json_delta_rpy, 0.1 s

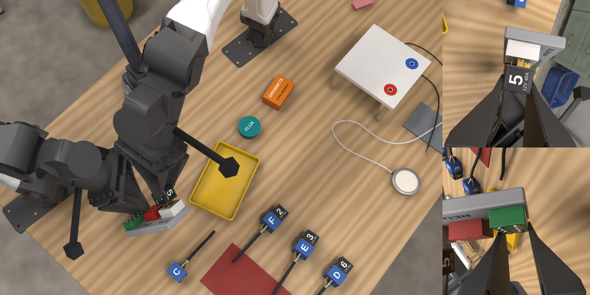R 243 -182 902, 47 53 -71, -45 -54 -71, 25. L 266 -133 980, 16 -50 -85, 15 -84 52, 27. Camera 480 -200 1724, -26 24 -93, 65 76 1

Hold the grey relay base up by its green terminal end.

{"right": {"grip": 0.20}, "left": {"grip": 0.23}}
